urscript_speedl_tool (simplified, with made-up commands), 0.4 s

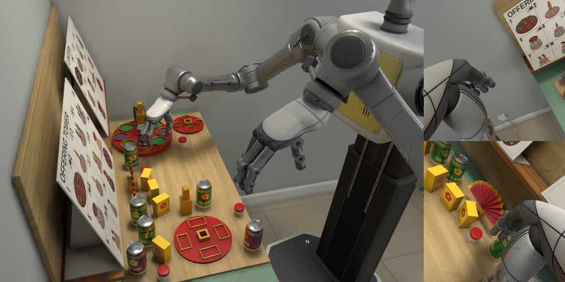R -167 804 1131, -2 100 1, -70 -1 -71, 71, tips 12 8 134, 25 94 135, 7 94 135, -11 43 71. L 124 433 515, 0 100 0, 90 0 43, 104, tips 9 10 133, 25 -112 135, 7 -113 135, -11 -113 131. Base. Camera 948, 2 59 81, 100 -4 0

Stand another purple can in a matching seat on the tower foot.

right: speedl(in_tool([0.235, 0.023, -0.008, 0.00, 0.01, -0.04]), a=5)
right: rq_move(81)
right: set_thumb([0.000, 0.000, 0.000])
right: set_index([0.000, 0.000, 0.000])
right: set_middle([0.000, 0.000, 0.000])
right: set_ring([0.000, 0.000, 0.000])
left: speedl(in_tool([-0.001, 0.000, 0.000, 0.00, 0.00, 0.00]), a=5)
left: rq_move(0)
left: set_thumb([0.000, 0.000, 0.000])
left: set_index([0.000, 0.000, 0.000])
left: set_middle([0.000, 0.000, 0.000])
left: set_ring([0.000, 0.000, 0.000])
set_base([0.000, 0.000, 0.000])
